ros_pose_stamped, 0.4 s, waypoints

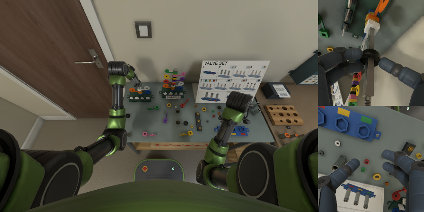R 384 -390 915, 0 0 -100, -38 93 0, 38, tips 0 -28 145, 12 27 147, -12 27 147. L 649 139 927, 14 -39 -91, 94 34 0, 22, tips 0 20 128, 12 -20 130, -12 -18 130. Base. Head 0 60. Camera 99 0 1551, 50 0 -87, 0 -100 0
right_pose: {position: {x: 0.3843, y: -0.3899, z: 0.9150}, orientation: {x: 0.193, y: -0.981, z: 0.002, w: 0.000}}
right_gripper: {position: 0.0379}
right_thumb: {thumb_x: 0.0000, thumb_y: -0.0279, thumb_z: 0.1453}
right_index: {index_x: 0.0115, index_y: 0.0271, index_z: 0.1470}
right_middle: {middle_x: -0.0115, middle_y: 0.0271, middle_z: 0.1467}
left_pose: {position: {x: 0.6492, y: 0.1391, z: 0.9274}, orientation: {x: 0.563, y: 0.799, z: -0.120, w: 0.173}}
left_gripper: {position: 0.0219}
left_thumb: {thumb_x: 0.0000, thumb_y: 0.0198, thumb_z: 0.1285}
left_index: {index_x: 0.0115, index_y: -0.0205, index_z: 0.1303}
left_middle: {middle_x: -0.0115, middle_y: -0.0180, middle_z: 0.1302}
base: {forward: 0.0000, left: 0.0000, turn_left: 0.000}
head: {pan: -0.001, tilt: 1.047}

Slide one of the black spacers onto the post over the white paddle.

right_pose: {position: {x: 0.3846, y: -0.3901, z: 0.9148}, orientation: {x: 0.194, y: -0.981, z: 0.001, w: -0.003}}
right_gripper: {position: 0.0377}
right_thumb: {thumb_x: 0.0000, thumb_y: -0.0280, thumb_z: 0.1453}
right_index: {index_x: 0.0115, index_y: 0.0270, index_z: 0.1470}
right_middle: {middle_x: -0.0115, middle_y: 0.0272, middle_z: 0.1467}
left_pose: {position: {x: 0.6497, y: 0.1383, z: 0.8758}, orientation: {x: 0.557, y: 0.795, z: -0.138, w: 0.198}}
left_gripper: {position: 0.0080}
left_thumb: {thumb_x: 0.0000, thumb_y: 0.0142, thumb_z: 0.1250}
left_index: {index_x: 0.0115, index_y: -0.0134, index_z: 0.1273}
left_middle: {middle_x: -0.0115, middle_y: -0.0129, middle_z: 0.1277}
base: {forward: -0.0003, left: -0.0006, turn_left: 0.000}
head: {pan: -0.005, tilt: 1.044}
